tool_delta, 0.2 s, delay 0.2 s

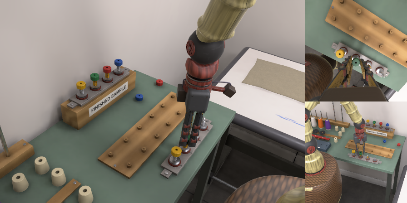R 138 558 584, 0 100 0, 2 0 100, 26. Camera 623, 4 60 80, 100 -7 0

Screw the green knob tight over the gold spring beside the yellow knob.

R500500501500500593490
